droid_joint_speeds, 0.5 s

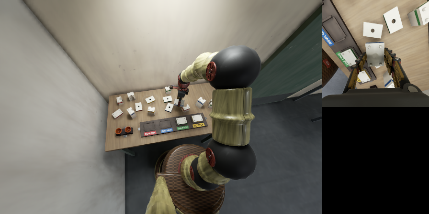R joints -8 12 30 101 -2 37 108, 538 62 951, -1 -2 -100, 99 -15 0, 57. Torso joints 247. Camera 44 196 1721, 49 2 -87, 5 -100 0

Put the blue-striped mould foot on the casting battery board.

[-0.37, -0.27, 0.10, 0.35, -0.04, -0.14, -0.01, 0.64, 0.000]
